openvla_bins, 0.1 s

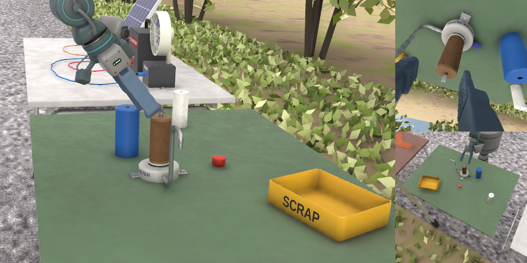R -116 -61 1146, 50 72 48, -40 -30 87, 66. Camera 1250, 6 -95 -30

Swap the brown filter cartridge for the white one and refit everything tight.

130 131 130 128 129 128 187
